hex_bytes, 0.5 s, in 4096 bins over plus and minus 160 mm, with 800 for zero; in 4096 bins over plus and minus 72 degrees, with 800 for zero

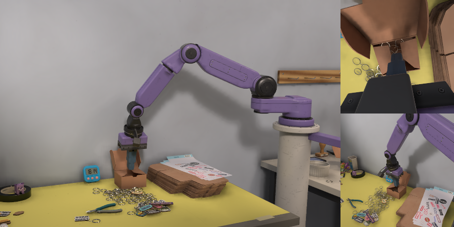R -136 423 1525, -9 98 19, 92 0 40, 0. Camera 497, 0 15 99, 100 -2 0

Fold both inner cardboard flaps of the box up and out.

7AD7FF9908037FF7EBFFF
